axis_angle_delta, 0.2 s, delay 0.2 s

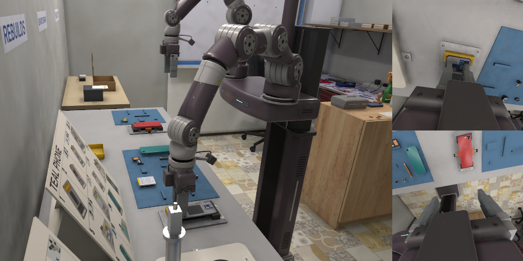R 343 -229 284, 0 0 -100, 0 -100 0, 94. L 472 407 35, 1 1 -100, 0 -100 -1, 26. Base. Camera 690 1092 534, -32 -88 -35, -94 32 6

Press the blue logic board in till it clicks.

right position: 0.3 0.2 -0.1; rotation: -0.68 0.74 -0.01 0.1
left position: 0.0 0.0 -0.3; rotation: -0.03 1.00 0.07 0.3
base: 0.0 0.0 0.0
